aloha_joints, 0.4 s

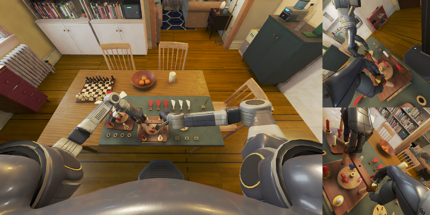R joints 31 61 -123 97 13 -51 79, 419 -21 188, 0 0 -100, 90 43 0, 35, tips 15 22 124, 23 72 125, 6 72 125, -10 41 63, -22 40 57. L joints 56 41 -84 76 78 -77 -85, 421 158 189, 0 0 -100, 14 99 0, 34, tips 16 -22 124, 24 -71 125, 6 -71 125, -10 -41 63, -22 -40 57. Torso joints 775. Base. Head 0 58. Camera 102 0 872, 53 0 -85, 0 -100 0
[0.979, 0.715, -1.465, 1.323, 1.365, -1.350, -1.480, 0.35, 0.016, -0.022, 0.124, 0.024, -0.071, 0.125, 0.006, -0.071, 0.125, -0.010, -0.041, 0.063, -0.022, -0.040, 0.057, 0.538, 1.062, -2.143, 1.688, 0.225, -0.897, 1.383, 0.36, 0.015, 0.022, 0.124, 0.023, 0.072, 0.125, 0.006, 0.072, 0.125, -0.010, 0.041, 0.063, -0.022, 0.040, 0.057, 0.775, 0.000, 0.000, 0.000, -0.001, 1.012]

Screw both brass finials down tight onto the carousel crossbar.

[1.008, 0.695, -1.469, 1.345, 1.342, -1.328, -1.437, 0.35, 0.016, -0.022, 0.124, 0.024, -0.071, 0.125, 0.006, -0.071, 0.125, -0.010, -0.041, 0.066, -0.021, -0.040, 0.059, 0.552, 1.089, -2.161, 1.685, 0.248, -0.818, 1.337, 0.36, 0.015, 0.022, 0.124, 0.023, 0.071, 0.125, 0.006, 0.071, 0.125, -0.010, 0.041, 0.065, -0.022, 0.040, 0.059, 0.775, 0.000, 0.000, 0.000, -0.001, 1.012]
